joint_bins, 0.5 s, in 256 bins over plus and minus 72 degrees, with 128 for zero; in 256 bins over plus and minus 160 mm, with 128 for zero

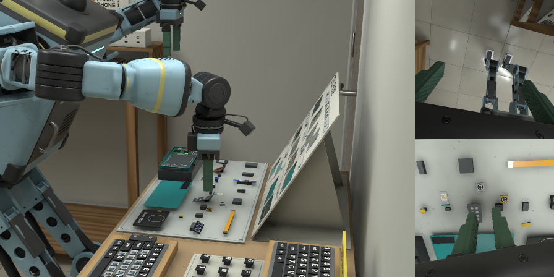R joints 128 53 -109 94 -84 80 29, 538 -331 906, 0 0 -100, 18 -98 0, 21. L joints 140 57 -77 131 122 -105 80, 329 231 1105, 0 0 -100, 0 -100 0, 110. Torso joints 401. Base. Camera 756 -1616 1405, -16 94 -29, 98 17 1

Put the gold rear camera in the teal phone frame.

125 130 128 120 128 126 132 49 128 128 128 128 128 128 128 255 128 128 128 128
